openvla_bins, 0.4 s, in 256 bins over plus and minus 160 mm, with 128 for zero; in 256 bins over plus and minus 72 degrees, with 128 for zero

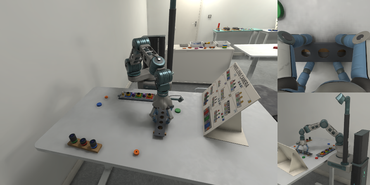R 138 145 794, 7 85 52, -86 31 -41, 78, tips 0 -48 157, 48 0 157, 0 48 157, -48 0 157. Base. Camera 568, -7 -85 -52

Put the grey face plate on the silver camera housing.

128 127 127 128 128 128 100 128 128 128 128 128 128 128 128 128 128 128 128 128 128 128
